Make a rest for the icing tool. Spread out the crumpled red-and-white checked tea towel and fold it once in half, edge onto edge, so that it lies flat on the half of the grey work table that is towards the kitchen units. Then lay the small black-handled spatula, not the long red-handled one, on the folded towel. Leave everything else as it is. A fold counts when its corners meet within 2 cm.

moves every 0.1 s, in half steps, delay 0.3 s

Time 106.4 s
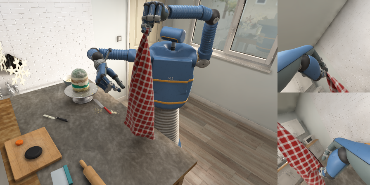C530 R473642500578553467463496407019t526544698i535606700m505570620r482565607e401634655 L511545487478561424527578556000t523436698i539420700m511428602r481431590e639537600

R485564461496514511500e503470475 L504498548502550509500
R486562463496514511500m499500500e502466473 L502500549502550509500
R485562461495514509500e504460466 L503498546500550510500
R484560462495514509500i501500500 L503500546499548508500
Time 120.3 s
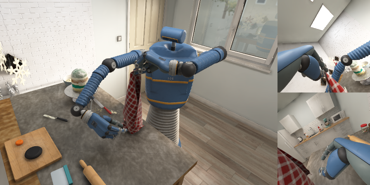C530 R480701472579550536541500409019t526543698i537606700m503570619r482565607e449625566 L500608500427564523559577474000t520434697i538422699m511428602r481431590e642588548

hold
hold
hold
R510496510t500501500i498502500
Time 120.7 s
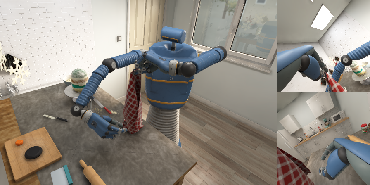C530 R480701472579550536541500409019t526543698i537606700m503570619r482565607e449625566 L500608500427564523559577474000t520434697i538422699m511428602r481431590e642588548

R519500518498504501500t500504500i498499500
R535504529498508501500
R549508541498512501500i499498500
R559510548498514501500i499498500e485436527
R563510552500514503500e487440525
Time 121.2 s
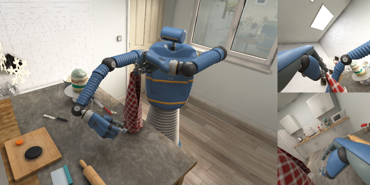C530 R481702473579550535540500409017t526546698i537607700m503570619r482565607e449624566 L500608500427564523559577474000t520434697i538422699m511428602r481431590e642588548

R561510546500512503500i499497500e492456519
R555508539500508503500e499472511
R549508528i500497500
R544506521500502500500t500502500i499499499r500500499
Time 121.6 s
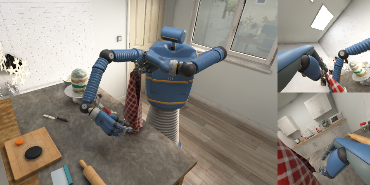C530 R490704480582550528533499406015t526547698i537606700m503570619r482565607e445610572 L500607500427564523559577474000t520434697i538422699m511428602r481431590e642589548

R542506518t501508498i500492497m500501498r500500496
R542504518t500501500i497499499m501501501r500499500
R541504517t501506498i498493498m502500498r500500498
R538504516t501512497i498487497m503500496r500501496
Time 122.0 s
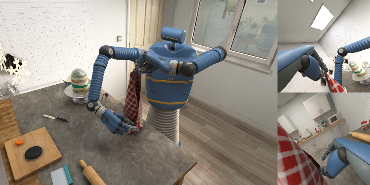C530 R498706484583550526530500405013t526548698i537605700m503569618r482565606e443604575 L500608500427564523559577474000t520434697i538422699m511428602r481431590e642589548

R533502513t502518495i500480495m503499495r500500495
R523500510i499485496m503500495r500500495
R515498509t498489504i495512504m502501506r500499505
Rt498481505i495517505m501501505
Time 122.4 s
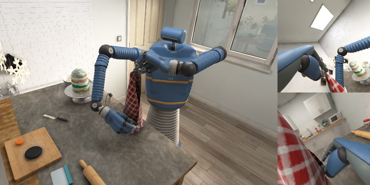C530 R504708486583550526530500405000t528559695i535594697m506569614r482565602e443603576 L500607500427564523559577474000t520434697i538422699m511428602r481431590e642589548

Rt498480504i495517504m501501505r500500506
Rt500501501i498500501m501500503
Rt500509500i499495500m501500502
hold
